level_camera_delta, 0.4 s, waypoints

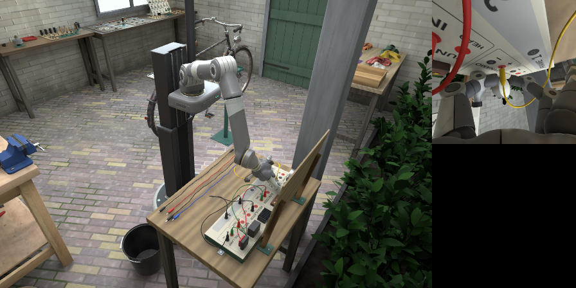R 311 979 1043, 64 72 26, -24 -14 96, 19, tips 0 -22 158, 30 122 158, 0 20 160, -30 124 157. Base. Camera 1039, 0 59 81, 100 -1 0

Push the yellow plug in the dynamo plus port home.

R503499500485503543499t500500501i500502498m500499500r500501499 B500500500
